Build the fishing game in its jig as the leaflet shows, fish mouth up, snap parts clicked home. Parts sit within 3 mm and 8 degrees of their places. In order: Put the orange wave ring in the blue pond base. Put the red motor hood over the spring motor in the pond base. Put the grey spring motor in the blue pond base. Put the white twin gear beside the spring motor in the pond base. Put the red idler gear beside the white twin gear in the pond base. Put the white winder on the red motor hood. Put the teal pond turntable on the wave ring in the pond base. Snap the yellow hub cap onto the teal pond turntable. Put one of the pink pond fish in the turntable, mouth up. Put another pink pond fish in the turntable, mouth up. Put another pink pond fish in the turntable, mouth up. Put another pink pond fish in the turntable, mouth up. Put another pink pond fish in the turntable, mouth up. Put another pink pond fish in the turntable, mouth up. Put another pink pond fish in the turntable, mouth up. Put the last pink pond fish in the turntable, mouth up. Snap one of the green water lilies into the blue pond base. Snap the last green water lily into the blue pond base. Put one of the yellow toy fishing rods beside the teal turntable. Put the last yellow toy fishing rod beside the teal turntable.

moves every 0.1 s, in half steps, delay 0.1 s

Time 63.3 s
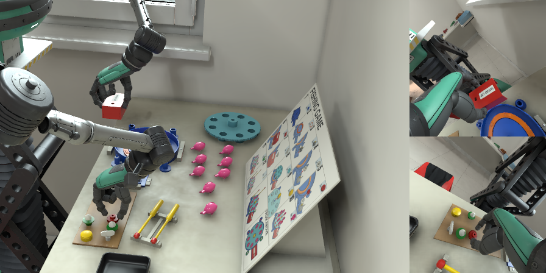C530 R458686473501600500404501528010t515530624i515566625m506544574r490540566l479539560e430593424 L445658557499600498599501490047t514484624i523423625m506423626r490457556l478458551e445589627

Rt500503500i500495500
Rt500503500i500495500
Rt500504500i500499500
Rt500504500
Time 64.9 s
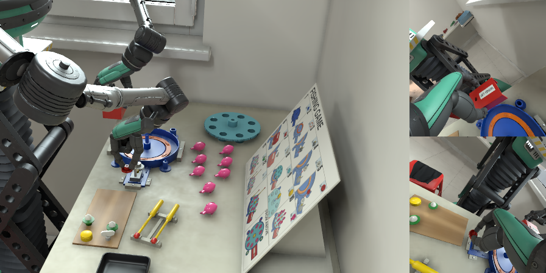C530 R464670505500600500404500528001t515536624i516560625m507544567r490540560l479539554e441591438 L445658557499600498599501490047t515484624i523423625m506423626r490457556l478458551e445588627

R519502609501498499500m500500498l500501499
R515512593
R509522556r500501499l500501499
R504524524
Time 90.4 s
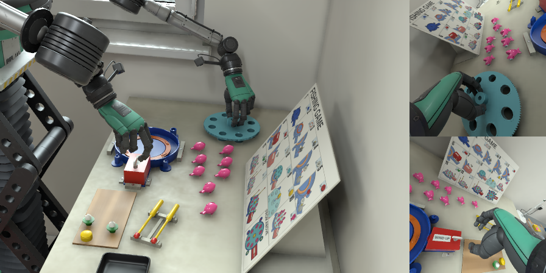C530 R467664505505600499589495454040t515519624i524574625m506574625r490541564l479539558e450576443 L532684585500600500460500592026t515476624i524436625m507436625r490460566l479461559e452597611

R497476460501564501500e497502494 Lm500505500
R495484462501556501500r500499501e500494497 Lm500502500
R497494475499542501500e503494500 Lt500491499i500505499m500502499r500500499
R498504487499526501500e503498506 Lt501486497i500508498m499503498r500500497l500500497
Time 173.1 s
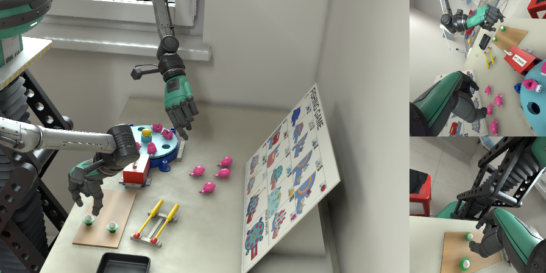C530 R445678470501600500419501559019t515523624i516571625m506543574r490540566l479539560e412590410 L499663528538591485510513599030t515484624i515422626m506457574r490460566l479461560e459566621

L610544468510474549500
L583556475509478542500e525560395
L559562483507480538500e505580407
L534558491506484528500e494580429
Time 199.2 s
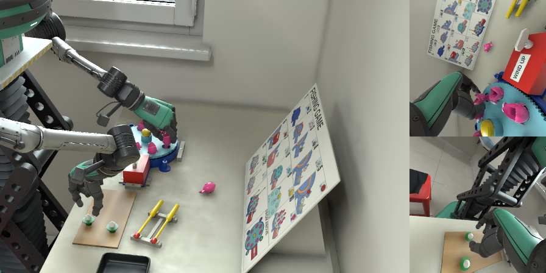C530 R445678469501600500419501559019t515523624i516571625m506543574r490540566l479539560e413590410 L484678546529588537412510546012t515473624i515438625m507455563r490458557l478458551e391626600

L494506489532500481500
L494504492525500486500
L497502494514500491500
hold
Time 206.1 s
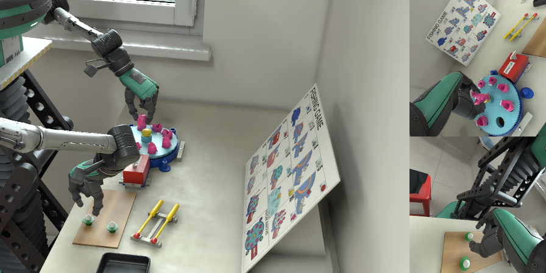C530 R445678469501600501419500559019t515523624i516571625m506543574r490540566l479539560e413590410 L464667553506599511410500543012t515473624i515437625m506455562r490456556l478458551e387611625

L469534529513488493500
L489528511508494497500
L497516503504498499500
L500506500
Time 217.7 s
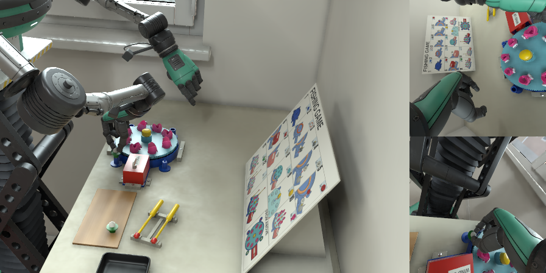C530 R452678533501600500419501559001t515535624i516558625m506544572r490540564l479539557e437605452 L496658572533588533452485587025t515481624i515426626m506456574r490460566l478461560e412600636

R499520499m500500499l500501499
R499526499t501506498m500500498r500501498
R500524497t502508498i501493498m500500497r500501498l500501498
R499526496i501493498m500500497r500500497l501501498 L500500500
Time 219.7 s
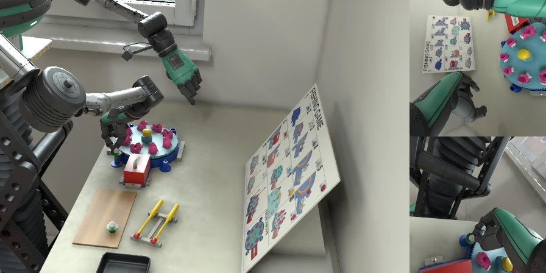C530 R450681536500600501419499559000t509547619i518547620m507545563r490543556l478542552e436606454 L496658572533588533452485587025t515481624i515426626m506456574r490460566l478461560e412600636

Ri497516506
R511522483t507482505i496524506
R508512483t509477505i496528505m500500502r500500502
R507504484t511473505i496531504m500500502r500500502l500500502
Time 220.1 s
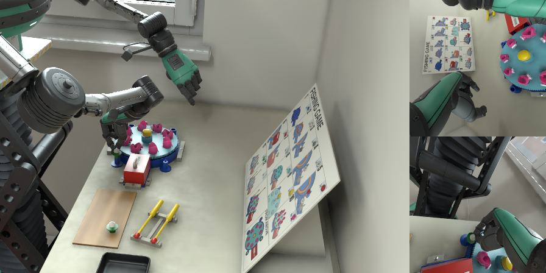C530 R451680535500600501419500559000t507546620i517551622m507543571r490541563l479540557e437606454 L496658572533588533452485587025t515481624i515426626m506456574r490460566l478461560e412600636

R503494489t514475504i499513500m500500502r500500502
R501490490t513479503i501495499m500500502
R499484499t501497501i501490500m500501502r500499501l500499501
R499484501t496507500i501492500
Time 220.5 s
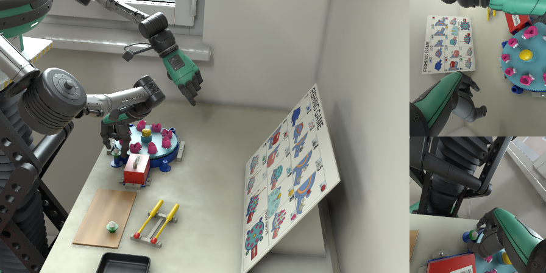C530 R452680533501600500419501559027t520517625i514576626m507543573r490541565l479540559e437605452 L497658571533588533452485587025t515481624i515426626m506456574r490460566l478461560e413600636

R499484501t494510500
R500480500t497507499
R501476499
R500478500
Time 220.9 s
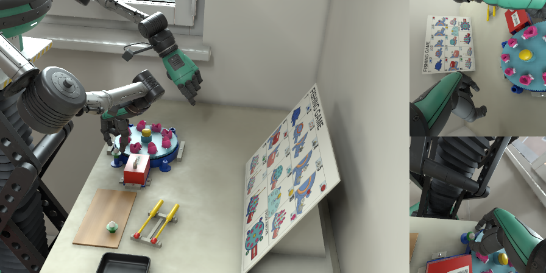C530 R452676533501600500419501559016t516525625i515568626m507544574r490540566l478539560e437604451 L496658572533588533452485587025t515481624i515426626m506456574r490460566l478461560e412600636

R500484500
hold
hold
R500500500
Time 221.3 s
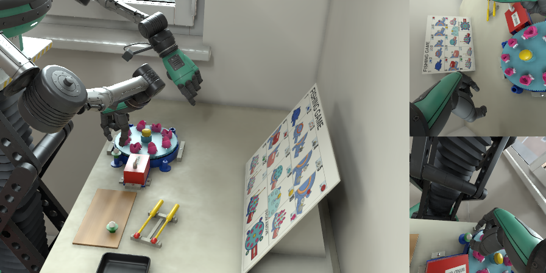C530 R452672533501600500419501559015t516526624i515568626m507544574r490540566l478539560e438603450 L496658572533588533452485587025t515481624i515426626m506456574r490460566l478461560e412600636

hold
Rt500499500
R501494493t500496500i500503499 L503490500
R501486482 L507476499
R505484455500504500500i500503500 L524454498
R508488421500510500500 L547432495
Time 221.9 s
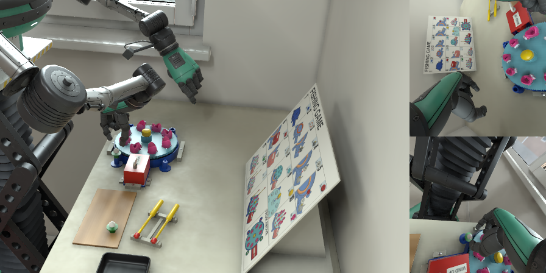C530 R452671532501600500419501559018t515523624i515570625m507544574r490540566l478539560e438602449 L497656572533588533452485587025t515481624i515426626m506456574r490460566l478461560e413599636

R512494391500516500500 L566420492
R513500375501518501500 L578424489499500501500
R515508371501520501500 L568444491
R515512371500520500500 L549472495
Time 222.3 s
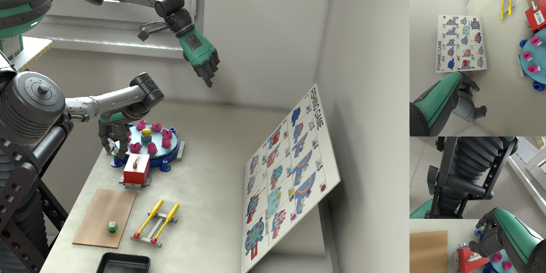C530 R454670511501600500425501567020t515522624i515572625m507544574r490540566l478539560e431598431 L510642570533589533452485587025t515481624i515426626m506456574r490460566l478461560e423599633

R515514371499518501500 L527494498
R513516373499518501500 L508502500500500500500
R513520378500518500500
R512524388500518500500
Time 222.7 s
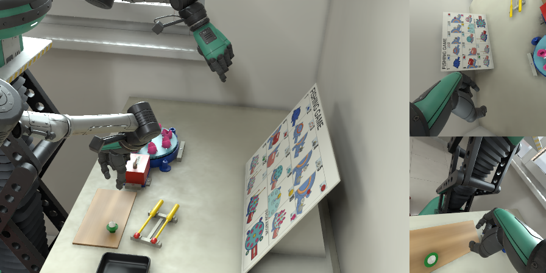C530 R457672487501600500434500575020t515522624i515572625m507544574r490540566l478539560e419593416 L517638570532589533453485587025t515481624i515426626m506456574r490460566l478461560e429600629

R509524414500514500500 L500500500
R507520445499508499500
R503514475497504500500
R503508491
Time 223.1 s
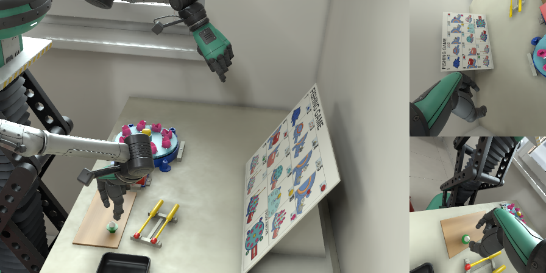C530 R459677466501600501443500582020t515522624i515572625m507544574r490540566l478539560e413590410 L516638570532589533453485587025t515481624i515426626m506456574r490460566l478461560e429600630

hold
R500500500500500500500
hold
hold
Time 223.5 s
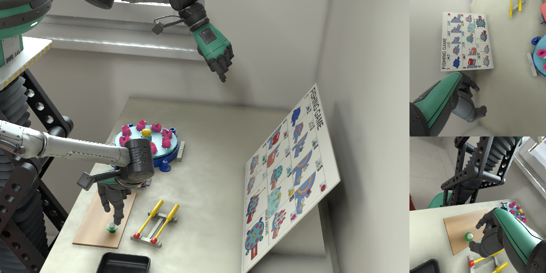C530 R460678464501600500444501583020t515522624i515572625m507544574r490540566l478539560e413591410 L517639570532589533453485587025t515481624i515426626m506456574r490460566l478461560e429600630

R500502500t500501500
R500510500t500505500i500495500
R499518499501500501500
R499524499t500504500i500495500
R499524499t500504500i500495500
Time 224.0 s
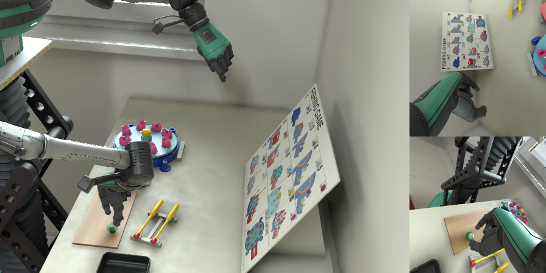C530 R460680464500600500444500583015t516526624i515568626m507544574r490540566l478539560e413592411 L516639570532589533453485587025t515481624i515426626m506456574r490460566l478461560e429600630

R500516500i500495500
R500506500t499504500i500495500
Rt499504500i500494500
Rt500504500i501494500
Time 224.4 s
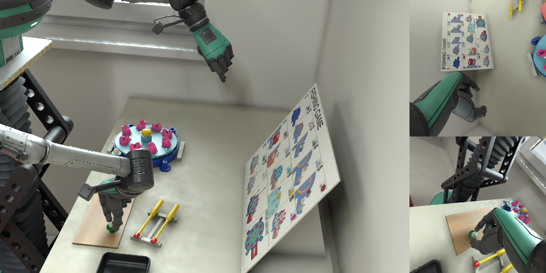C530 R460684464500600500444500583008t515530624i516562626m507544574r490540566l478539560e414593412 L517639570532589533453485587025t515481624i515426626m506456574r490460566l478461560e429600630

Rt500504500i501494500
Rt500501500i500497499
Rt501505498i501494497m500500499r500500499l501501499
R501498501t501510497i502490496m500500497r500500497l501500497
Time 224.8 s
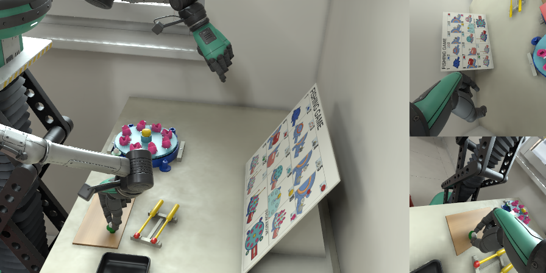C530 R459683464500600500444500583004t515532625i516558626m507544574r490540566l478539560e414593412 L516639570532589533453485587025t515481624i515426626m506456574r490460566l478461560e429600630

R503486506t501512496i502489496l501500497
R506472517m500500497r500500497l501500497
R517458545m500500497r500500497l501500497
R530454578m500500497r500500497
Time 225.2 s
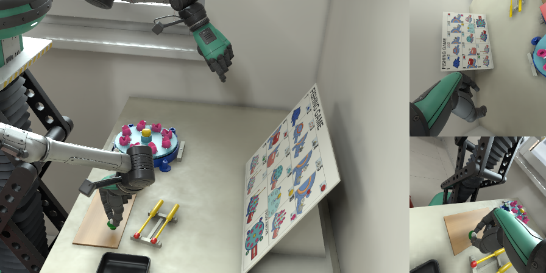C530 R460681465500600500444500583002t515533624i516557625m507544571r490540563l479539557e414592412 L517639570532589533453485587025t515481624i515426626m506456574r490460566l478461560e429600630

R542458606m500500497r500500497l500500498
R546468621 L501500501
R551478628m500500497r500501498l500501498
R551484628
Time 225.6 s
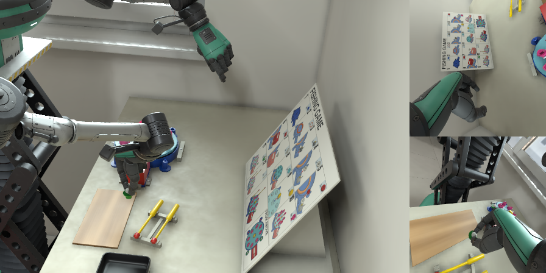C530 R468673485500600500444500583002t515533624i516557625m507544568r491540559l479539554e424595420 L516639570532589533452485587025t515481624i515426626m506456574r490460566l478461560e429600629

R551492628m500500497r499501498
R549498627m500500497l500501499
R545504620500500497500
R542510606m500501498r500502499l500501499
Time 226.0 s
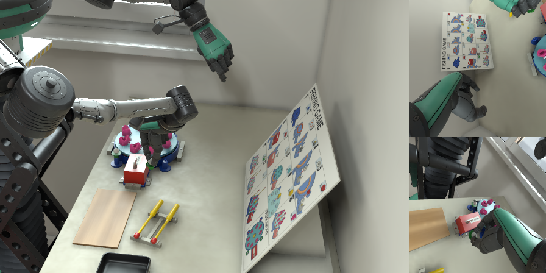C530 R477671509500600500444500583002t515533624i516557625m507544565r490541557l479540552e438598440 L517639570532589533453485587025t515481624i515426626m506456574r490460566l478461560e429600629

R529514573
R516514541
R507512515
R501508504
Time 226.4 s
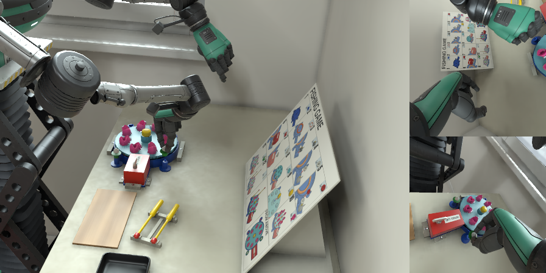C530 R485673529500600500444500583003t515533624i516557625m507545562r490542556l478541551e443599458 L517639570532589533453485587025t515481624i515426626m506456574r490460566l478461560e429600629

R501504499
hold
R500500500
hold
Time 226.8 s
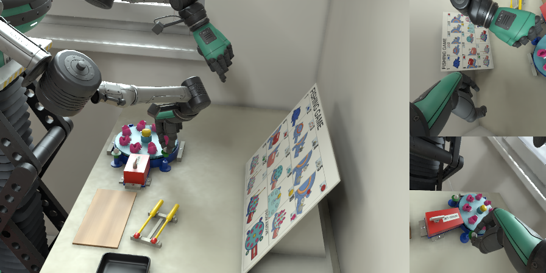C530 R485674529501600500444500583003t515533624i516557625m507545562r490542556l478541551e443599459 L517638570532589533453485587025t515481624i515426626m506456574r490460566l478461560e429600629

R499502499
R497508500499500501500
R496516501497500503500
R497516503
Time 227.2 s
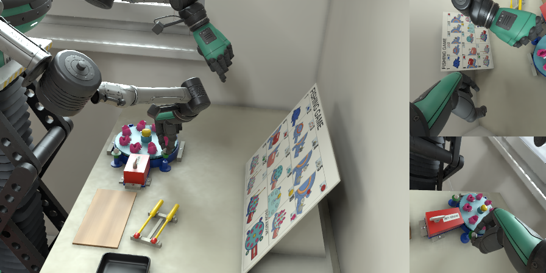C530 R485675530500600500444500583003t515533624i516557625m507545562r490542556l478541551e443599460 L517639570532589533453485587025t515481624i515426626m506456574r490460566l478461560e429600630

R499514501
R499508499
R499504496
R501500496
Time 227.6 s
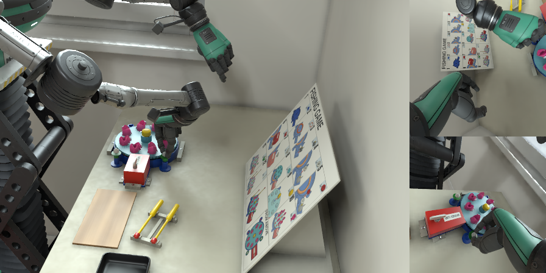C530 R485678530500600499444501583003t515533624i516557625m507545562r490542556l478541551e443600462 L517639570532589533453485587025t515481624i515426626m506456574r490460566l478461560e429600630

R504500499
R504500501t502510497
R501504501t502502500i500497499m500500501
R499506501m500499503r500500501l500500501
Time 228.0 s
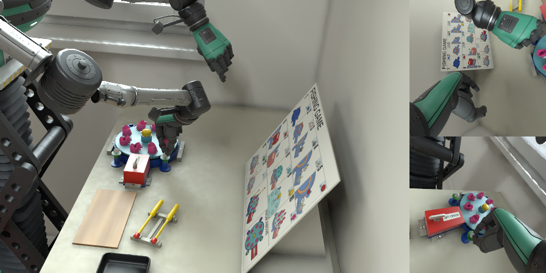C530 R485677530500600499444500583000t515539622i517553624m507545562r490542556l478541551e443600462 L516638570532589533452485587025t515481624i515426626m506456574r490460566l478461560e429600630

R499506501r500500502l500499502
R496506501m500499503
R494506500t502502500r500499502
R493506499l501500501
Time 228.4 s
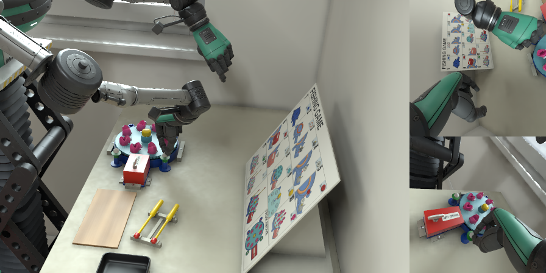C530 R485677530500600499444501583000t515538623i517553624m507544566r490542558l478540553e443600463 L517639570532589533453485587025t515481624i515426626m506456574r490460566l478461560e429600629

R494506497
R494508494
Rt503502499
R499510496i500499500m499500501
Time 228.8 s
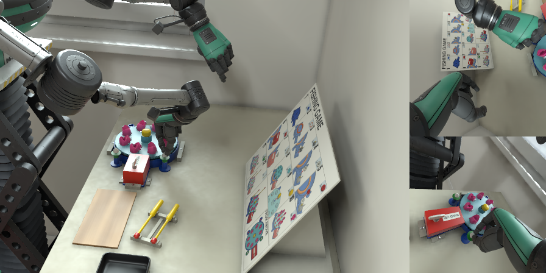C530 R485677530500600499444501583000t515538623i517553624m507544566r490541559l479541554e443600462 L517639570532589533453485587025t515481624i515426626m506456574r490460566l478461560e429600629

hold
R499510499t503501500
hold
hold
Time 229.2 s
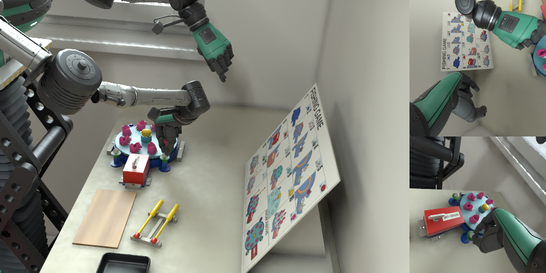C530 R485678530500600499444500583000t515538622i517553624m506544567r490541559l479541554e443600462 L516638570532589533453485587025t515481624i515426626m506456574r490460566l478461560e429600630

hold
Rt501501500
R497508497t499500500i500499500
Rt500499500i500501500
R499510496t501500500
R499514496t501500500
R499520496
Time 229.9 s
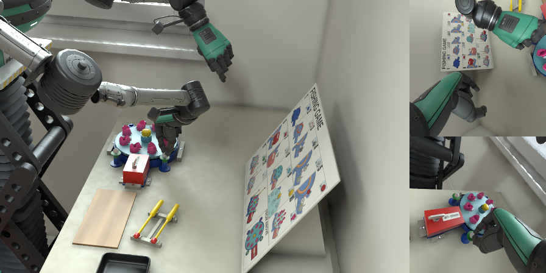C530 R485678530500600499444500583000t515538622i517553624m506544567r490541559l479541554e443600462 L516638570532589533453485587025t515481624i515426626m506456574r490460566l478461560e429600629

R497526494
R497532492i500500501
R496538490t501495502i499504501m500499507r500499507l500499506
R497540489t501501501i500499500m500499505r500499505l500499505
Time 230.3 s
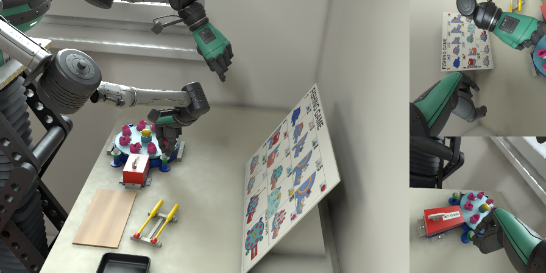C530 R485678530500600500444500583000t514537622i517553624m506544567r490541559l479541554e443600463 L516638570532589533452485587025t515481624i515426626m506456574r490460566l478461560e429600629

R496542487m500500502r500500502l500500502
Rt503506499
R498534484t504508498i501497499m500500498r500500498l500500498
Rt504510498i501496499m500500498r500500498l500500498
